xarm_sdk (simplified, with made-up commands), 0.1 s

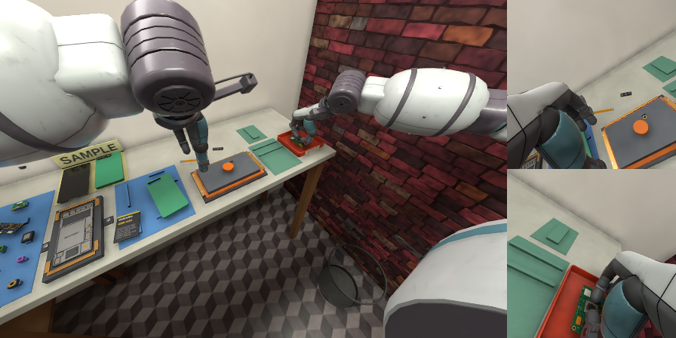R 644 -509 17, -1 0 -100, 99 -11 -1, 5, tips 24 40 134, 27 75 136, 9 56 79. L 597 -98 154, 2 0 -100, -100 -4 -2, 60, tips 21 -18 153, 34 -99 155, 9 -98 154. Base. Camera 248 -43 427, 60 -38 -70, -53 -85 0
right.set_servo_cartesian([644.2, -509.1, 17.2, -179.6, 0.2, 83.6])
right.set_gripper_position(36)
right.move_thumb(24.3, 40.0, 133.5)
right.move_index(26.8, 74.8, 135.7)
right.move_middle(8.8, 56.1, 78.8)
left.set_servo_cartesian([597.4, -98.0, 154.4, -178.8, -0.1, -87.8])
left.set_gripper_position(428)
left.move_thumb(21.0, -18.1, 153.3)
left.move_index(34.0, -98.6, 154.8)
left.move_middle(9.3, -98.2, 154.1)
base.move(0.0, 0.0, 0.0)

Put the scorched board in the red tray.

right.set_servo_cartesian([644.4, -509.2, 7.7, -179.7, 0.2, 83.6])
right.set_gripper_position(0)
right.move_thumb(25.2, 51.1, 128.3)
right.move_index(28.6, 64.4, 130.6)
right.move_middle(8.8, 56.2, 78.8)
left.set_servo_cartesian([597.3, -98.1, 154.5, -178.9, -0.1, -87.8])
left.set_gripper_position(430)
left.move_thumb(21.1, -18.6, 153.1)
left.move_index(34.0, -98.5, 154.8)
left.move_middle(9.3, -98.3, 154.0)
